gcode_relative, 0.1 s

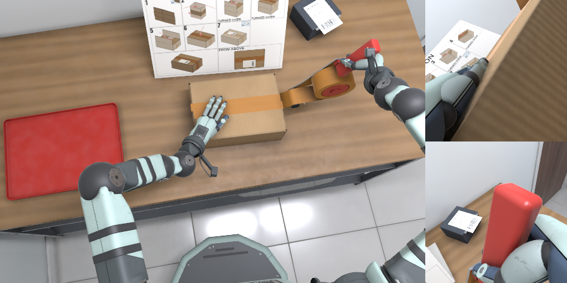R 627 -329 312, 54 54 -65, 46 -83 -31, 13, tips 16 23 103, 18 46 105, 4 51 105, -10 45 101. L 569 18 56, 38 -22 -90, -76 47 -44, 24, tips 44 -88 63, 22 -120 81, 4 -129 85, -15 -122 82. Base. Camera 213 64 1222, 25 -3 -97, -11 -99 1

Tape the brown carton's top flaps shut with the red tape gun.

T1 G91 G1 X-1.0 Y8.1 Z6.9 A-3.9 B-0.5 C0.7 S0.3
T2 G91 G1 X0.0 Y0.0 Z0.0 A0.0 B0.0 C0.0 S9.3
T2 M100 (thumb) -1.0 -0.1 -0.3
